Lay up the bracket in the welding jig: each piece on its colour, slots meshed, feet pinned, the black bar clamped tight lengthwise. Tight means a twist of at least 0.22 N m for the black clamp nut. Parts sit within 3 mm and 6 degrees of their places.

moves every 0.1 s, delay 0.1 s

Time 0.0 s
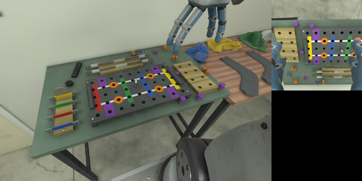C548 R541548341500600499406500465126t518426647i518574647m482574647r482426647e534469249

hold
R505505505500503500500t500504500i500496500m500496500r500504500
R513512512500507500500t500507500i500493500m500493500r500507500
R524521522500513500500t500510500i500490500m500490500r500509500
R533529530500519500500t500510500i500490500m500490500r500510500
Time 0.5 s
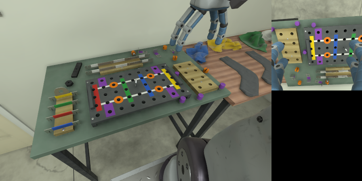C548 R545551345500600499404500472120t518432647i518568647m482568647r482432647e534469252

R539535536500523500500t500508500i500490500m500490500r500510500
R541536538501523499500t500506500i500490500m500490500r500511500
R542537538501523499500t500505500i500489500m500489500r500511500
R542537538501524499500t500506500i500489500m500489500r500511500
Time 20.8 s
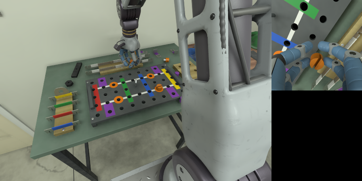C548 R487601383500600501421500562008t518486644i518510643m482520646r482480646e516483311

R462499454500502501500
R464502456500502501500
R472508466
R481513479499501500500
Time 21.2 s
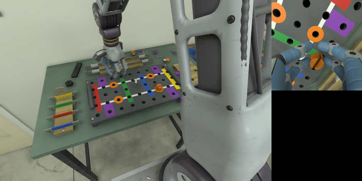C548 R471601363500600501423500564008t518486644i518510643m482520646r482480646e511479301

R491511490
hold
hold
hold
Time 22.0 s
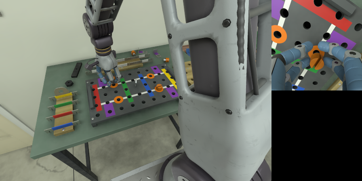C548 R466606357500600500424500565008t518486644i518510643m482520646r482480646e507480300

R501506500
R501505500
R500505500
R500506500
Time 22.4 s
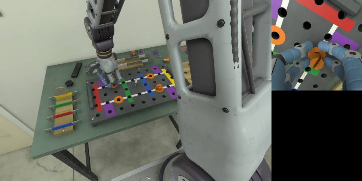C548 R467608357500600500424500565008t518486644i518510643m482520646r482480646e507481301

R500507500
R500507500
hold
hold
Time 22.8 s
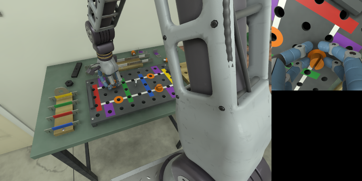C548 R467611357500600500424500565008t518486644i518510643m482520646r482480646e506482303

R500500500
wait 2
R500499500t500497501i500504501m500495498r500505498
Rt500491502i500511503m500502500r500498500
Rt500488502i500515503m500506500r500493500
Ri500513502m500507500r500493500
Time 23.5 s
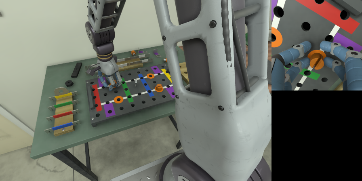C548 R467611357500600500424500565020t518480646i518517645m482521646r482479646e506482303

hold
Rt500498500
R500498500t500498500i500502500
R500488500t500498500i500502500m500501500r500499500
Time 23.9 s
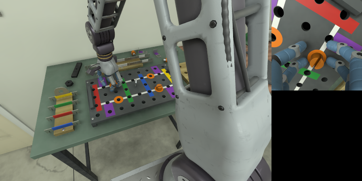C548 R467611357500600500424500565037t518473646i518527646m482527646r482473646e506482303

R503478502m500501500
R516475513500502500500
R532480526500504500500
R544488534500505500500
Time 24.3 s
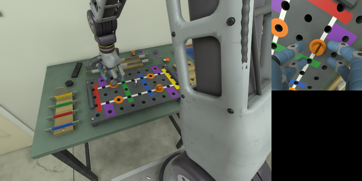C548 R471603361500600500425500566040t518472647i518528646m482528646r482472646e509479300

R549495539500506500500
R551499540500506500500
R551499541500506499500
R551499540500506499500
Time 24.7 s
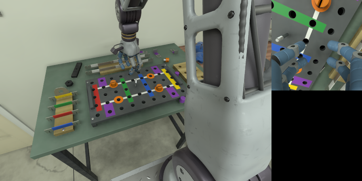C548 R492600377499600500431500572040t518472647i518528646m482528646r482472646e518480306

R551500541501506499500
R551499540501506500500
R550499540501506500500
R550499540500506499500
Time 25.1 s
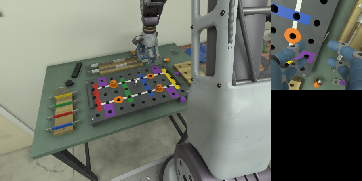C548 R514600395499600500438500578040t518472647i518528646m482528646r482472646e526485316

R550499540500506499500
R549502539500506499500
R546504536501506500500
R534511527501504500500
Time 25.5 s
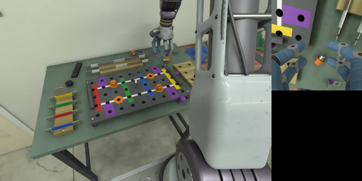C548 R535600412500600499445501583040t518472647i518528646m482528646r482472646e535492327

R522513517501502499500
R509510508500501499500
hold
hold
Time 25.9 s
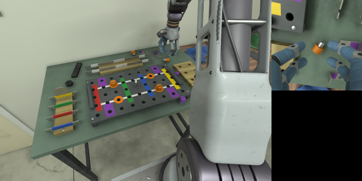C548 R543604418500600499448500585041t518472647i518528646m482528646r482472646e539499334

R500500500
R500498500
R500489500
R500478500500501501500
R501472501500504505500
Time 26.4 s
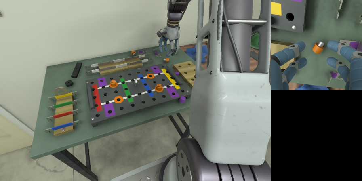C548 R543602418500600500448500585041t518472647i518528646m482528646r482472646e539498334

R502473501500507511500
R504487502499513520500
R506502503497518528500
R507511505495520532500
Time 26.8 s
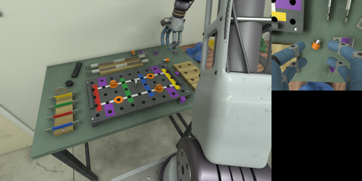C548 R543593419484599500458493591041t518472647i518528646m482528646r482472646e544496331

R506513504493520533500
R506516504491519532500
R506518504490516530500
R504521503492512523500
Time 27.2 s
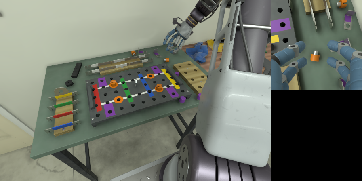C548 R544597421442581502491491599041t518472647i518528646m482528646r482472646e558505337

R502522502494508516500
R501514500497503508500
R501506500499501503500
hold
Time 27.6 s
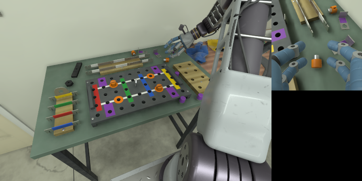C548 R545605421424565503504500600041t518472647i518528646m482528646r482472646e566515343

hold
R499488500
R499478500
R499480499500499500500
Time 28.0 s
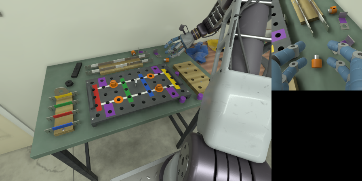C548 R545603421423564504505500600041t518472647i518528646m482528646r482472646e566515342

hold
R499510499500499500500
R499523500500499500500
R499520500
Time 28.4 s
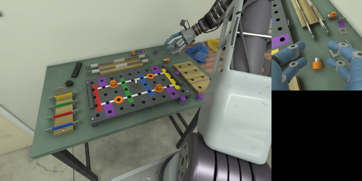C548 R544599421423564503504500600041t518472647i518528646m482528646r482472646e565513342

hold
hold
hold
R500509500499500500500
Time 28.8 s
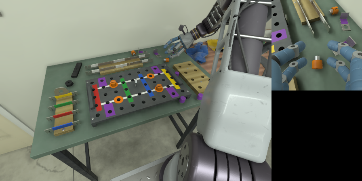C548 R544604421423564502503500600041t518472647i518528646m482528646r482472646e566515343

R499518500498501500500
R499522501
R500519500499500500500
R500517500
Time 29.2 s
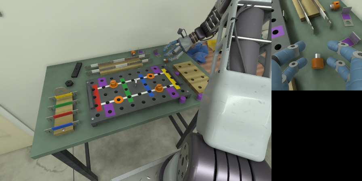C548 R544610421423564502504502600041t518472647i518528646m482528646r482472646e566519345

R500514500
R500508500
hold
hold
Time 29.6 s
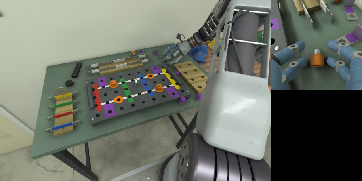C548 R544616421423564501504503600041t518472647i518528646m482528646r482472646e567522347

hold
Rt500503500i500497500m500497500r500503500
Rt500507500i500493500m500494500r500506500
Rt500510500i500490500m500490500r500509500
Rt500502500i500497500m500497500r500503500
Rt500505499i500492498m500492498r500508498
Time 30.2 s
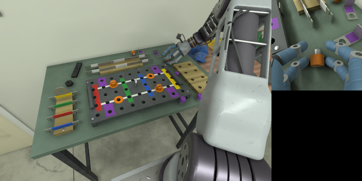C548 R544616421423564501504502600028t518478647i518522647m482523646r482477646e567522347

Rt500507498i500490497m500489497r500511497
Ri500490497
hold
hold
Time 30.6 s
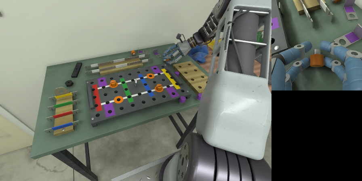C548 R544616421423564501504503600011t518485645i518513644m482519646r482481646e567522347

hold
R500495500
R500488500
R499479500499501499500
